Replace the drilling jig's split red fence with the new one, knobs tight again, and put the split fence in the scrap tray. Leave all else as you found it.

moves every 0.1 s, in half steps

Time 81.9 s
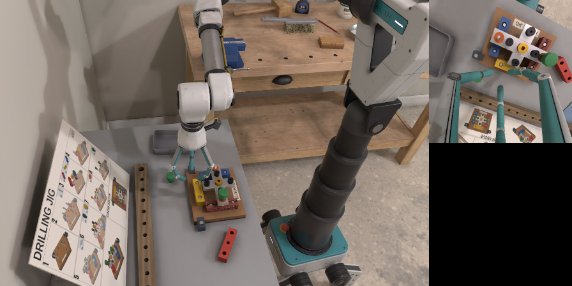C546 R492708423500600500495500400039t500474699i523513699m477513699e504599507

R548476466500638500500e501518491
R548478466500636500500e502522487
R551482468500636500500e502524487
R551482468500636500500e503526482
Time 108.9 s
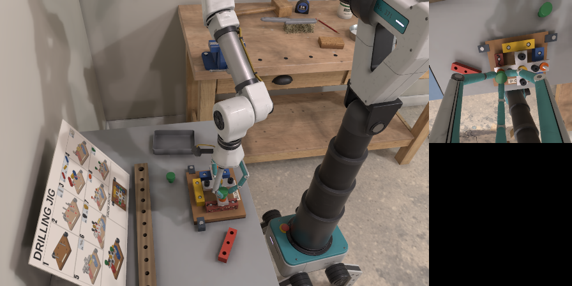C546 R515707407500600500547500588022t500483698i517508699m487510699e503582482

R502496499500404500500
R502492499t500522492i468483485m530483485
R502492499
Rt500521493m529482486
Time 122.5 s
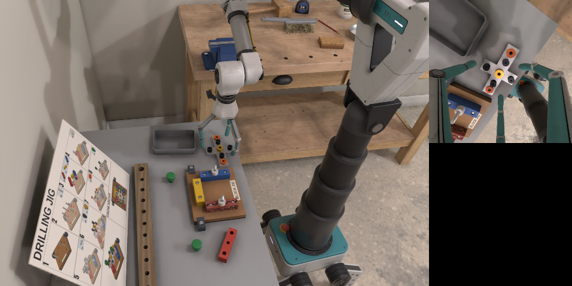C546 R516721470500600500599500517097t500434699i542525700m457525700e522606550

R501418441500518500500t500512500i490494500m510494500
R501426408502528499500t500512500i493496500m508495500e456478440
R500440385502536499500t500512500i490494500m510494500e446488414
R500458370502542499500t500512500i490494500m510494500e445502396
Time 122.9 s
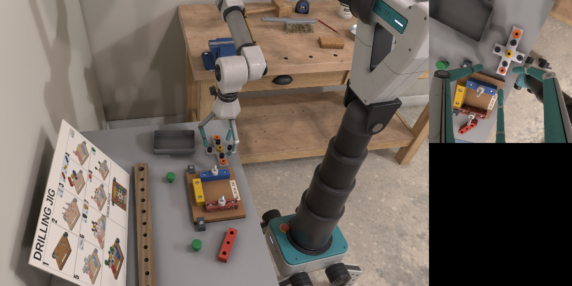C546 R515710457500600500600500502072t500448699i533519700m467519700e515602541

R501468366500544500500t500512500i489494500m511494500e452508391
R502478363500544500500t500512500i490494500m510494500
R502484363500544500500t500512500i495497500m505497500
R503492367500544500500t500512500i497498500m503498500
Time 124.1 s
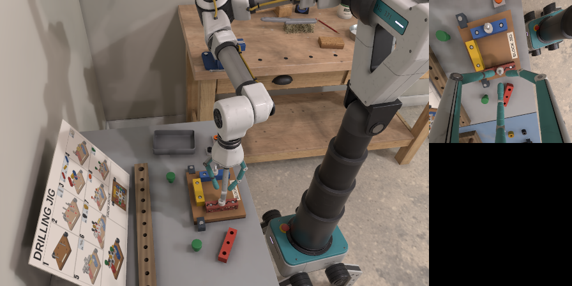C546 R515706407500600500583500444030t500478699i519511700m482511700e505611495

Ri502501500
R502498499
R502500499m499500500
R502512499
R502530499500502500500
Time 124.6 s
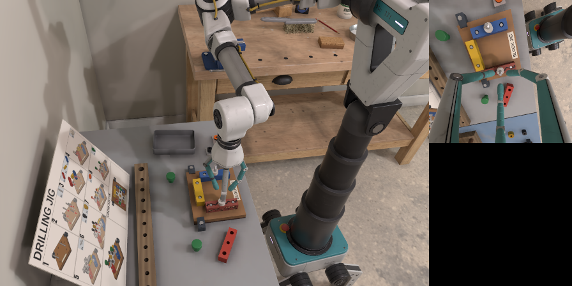C546 R515707407500600500583500444032t500478699i519511699m481511700e505611495

R502550499e506524494
R502562499e508530493
R502556499
R501542497t500502500i498499500m503499500
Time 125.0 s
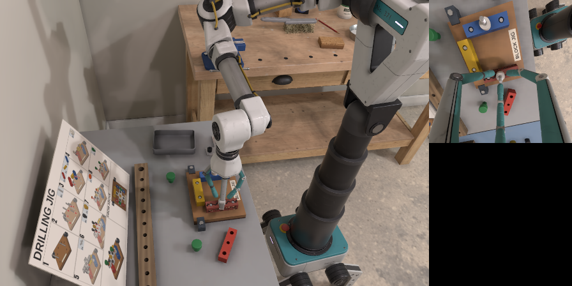C546 R515717408501600500582500443032t500478699i519511699m481511700e507616494

R501522497t500508500i493496500m505497500
Rt500505500i492495500
R502500499t500505500i496498500m505497500
Rt500501500m502499500
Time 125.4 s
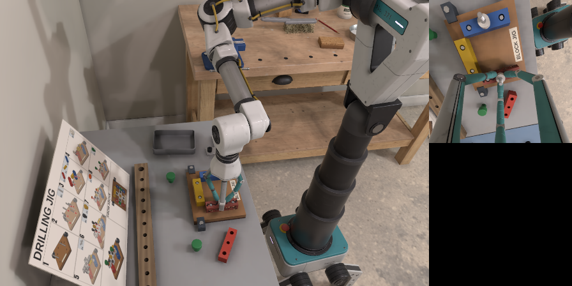C546 R515719407500600500582500443019t500484700i514508700m486508700e507617494

Rt500505498i494497497m506497497
Rt500505498i493495497m507496497
Rt500504499i495496498m505497498
R504496499
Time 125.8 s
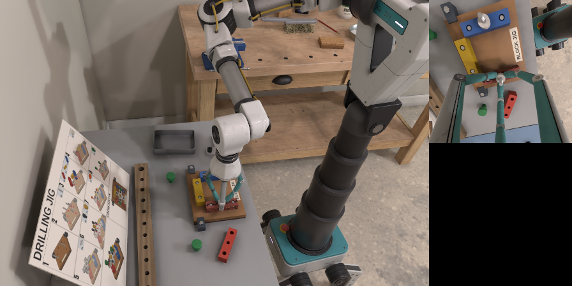C546 R515719408500600500582500443017t500485699i513507699m487507699e507617494

R504484499
R501470497i495498499
R501452497
R501440497
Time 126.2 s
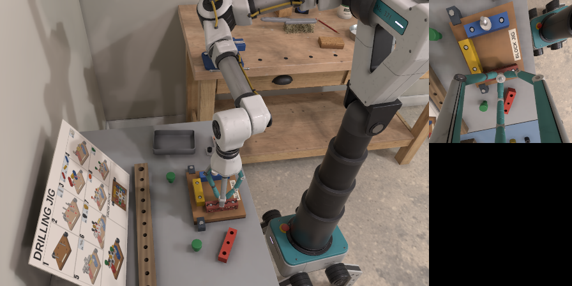C546 R515714407500600500582500443018t500485699i513508699m487507699e507615495

R499428498
R491426497
R471438494
R446462489
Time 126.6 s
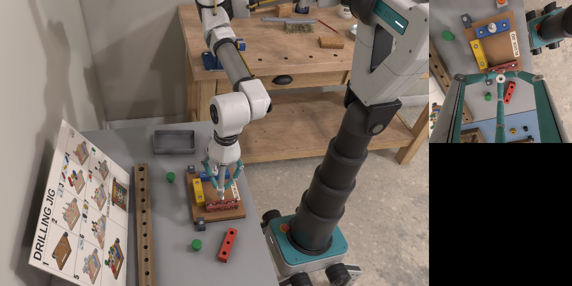C546 R511702407500600500582500443018t500485699i513508699m487507699e505609496

R420500485i495496498m505498499e497486484
R400532481
R391562479
R394582481
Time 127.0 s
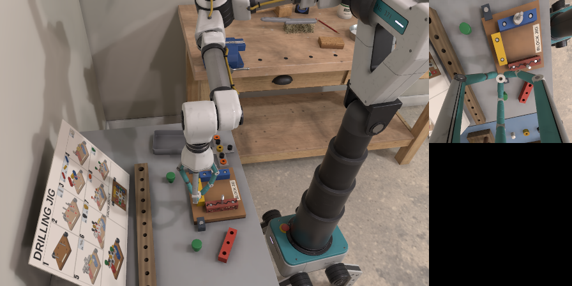C546 R494709404501600500582499443018t500485699i513507699m487508699e505609492

R407590483t500505499i493496498m506497498
R420590485t500505498i492496497m507496497
R442582489t500506498
R462568493i492495497
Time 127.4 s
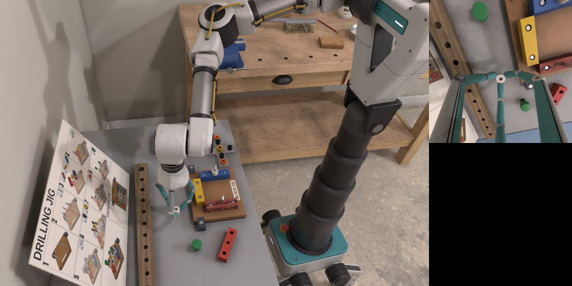C546 R480724401501600501582499443017t500485699i513507699m487508699e508617482

R482548497
R496532499t500504499i494496498m506497498
Rt500503499i495497498m505498498
hold
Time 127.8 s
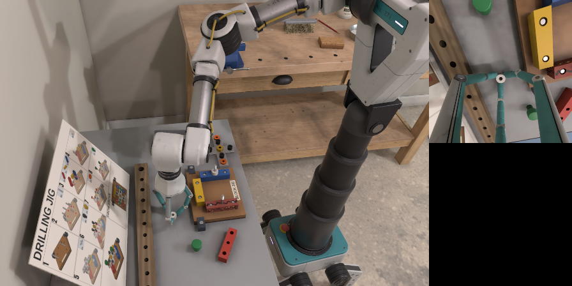C546 R478730401501600500582500443017t500485699i513507699m487508699e510622480

hold
R502498499
hold
Rt500502499i496498499m503498499
Rt500501500i499499500m501499500
Rt500499500i501500500m499500500
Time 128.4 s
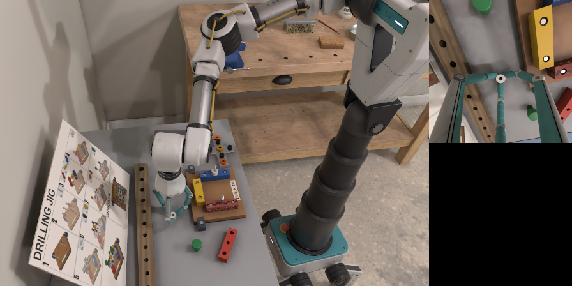C546 R478730401500600500582500443018t500485699i513507699m487508699e510622480

Rt500499500i501501500m499501500
Rt500498500i502501500m498501500
Rt500498500i502501500m498502500
Rt500495500i505503500m495503500
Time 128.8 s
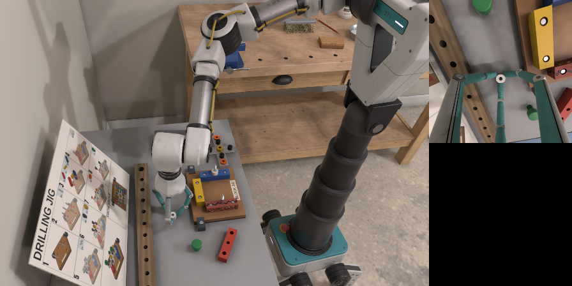C546 R478730401500600500582500443022t500482699i515508699m485509699e510622480

Rt500495500
Rm496502500
Rt500498500i502501500
R503496497
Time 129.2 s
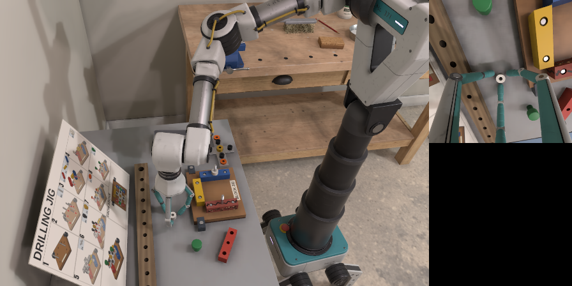C546 R478730401500600500582500443033t500477699i520511699m480512699e510622480

R503486497e496488499
R504470499t500496500i503502500m497502500
R515444502501504502500t500491500i508505500m492504500
R535424504500510500500
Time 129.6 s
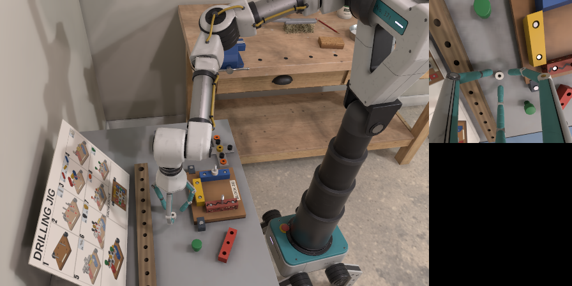C546 R479724401500600500581500442046t500470699i525514699m475515699e509619481

R563410508500524500500
R591410512500538500500e483458553
R613418513500550500500
R624434514500556500500
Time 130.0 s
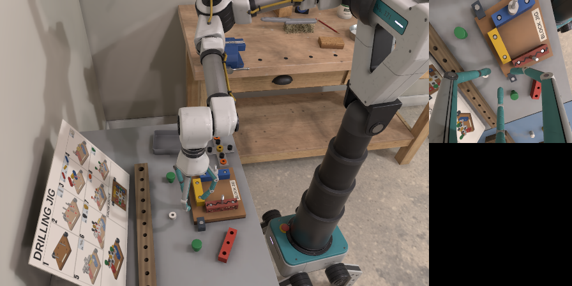C546 R495709403499600500565500424052t500468699i528516699m472516699e506611490

R622466515501558497500
R607498513501560497500
R582532508501558497500
R554552504500552500500
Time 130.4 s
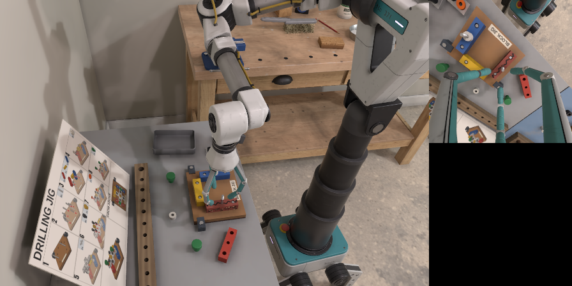C546 R513710406500600500534500406052t500468699i528516699m472516699e507615495

R530552503500540500500
R515538500500528500500
R506520498
hold
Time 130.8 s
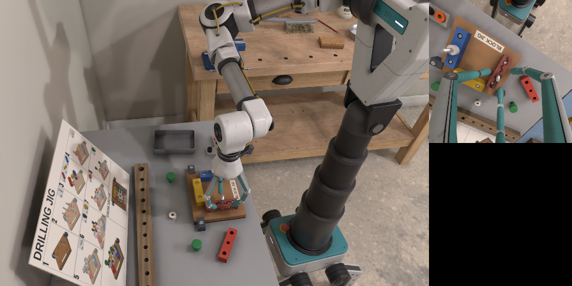C546 R515716406500600500519500402052t500468699i528516699m472516699e509622495

hold
hold
R502508499
R502518499500502500500
R502530499
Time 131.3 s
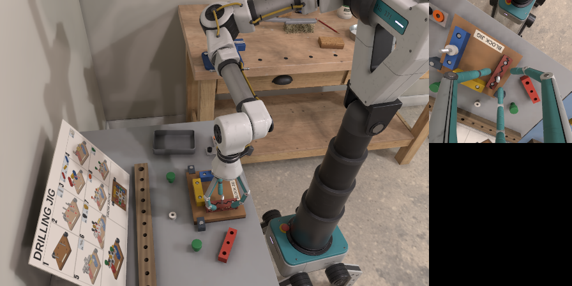C546 R515718406500600500519500402052t500468699i528516699m472516699e509623494

R504534499e505512494
R504532499
R502524499t500502500i498499500m502499500
Rt500508500i493496500m507496500
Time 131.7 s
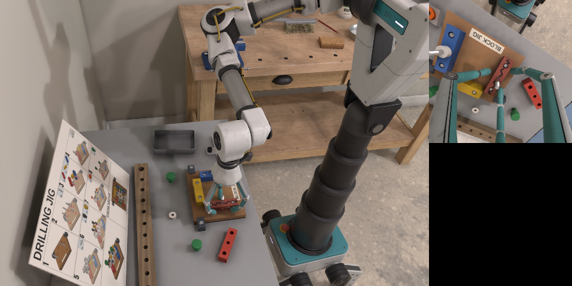C546 R516723406500600500518500402052t500468699i528516699m472516699e510625493

Rt500511500i490494500m510495500
Rt500511500i490494500m510495500
Rt500501500i499500500m501500500
Rt500503499i497498499m502497499
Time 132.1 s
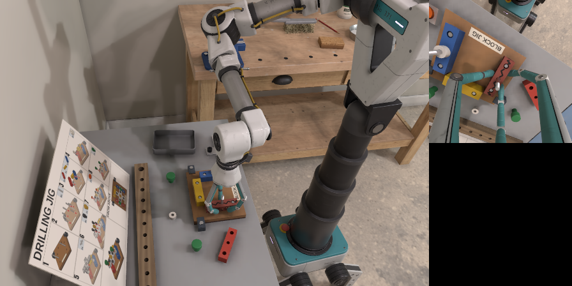C546 R515724406500600500518500402033t500476700i519512700m481512699e510625494

Rt500507497i493494497m506494497
Rt500509497i491493497m508493497
Rt500511497i491492497m509492497
Ri494493498
Rm505492498
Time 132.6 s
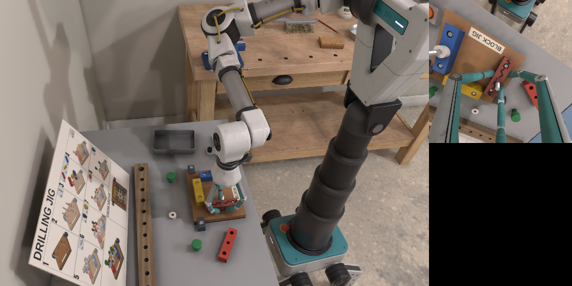C546 R515724406500600500518500402027t500477699i515511698m485511698e510625494

R501490497503500501500t500510498i496492498
R503482497504500501500
R503474497
R501470497503500501500i497492498m503491498
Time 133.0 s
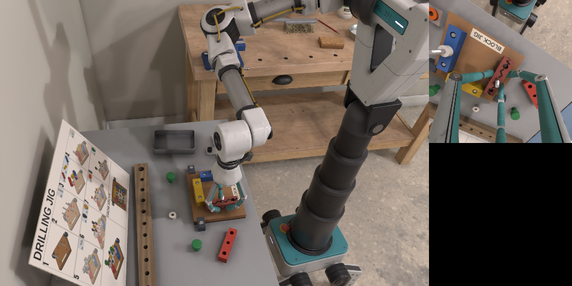C546 R515722406500600502518502402027t500477699i515510698m485510698e510624493

R502466499
R502460499
R502448499i498492498m501492498
R502436499
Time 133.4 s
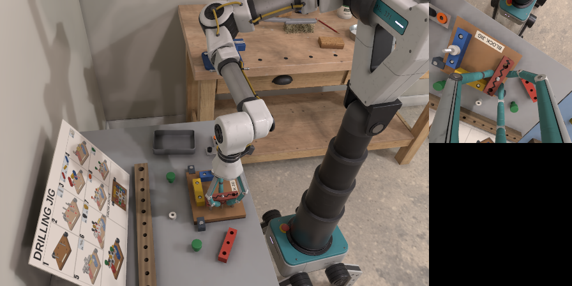C546 R515714406499600502518502402027t500477699i515510698m485510698e509621493

R502428499
R501422504
R492414515t500511497i499492499m501492499
R481408533502502499500e485444540
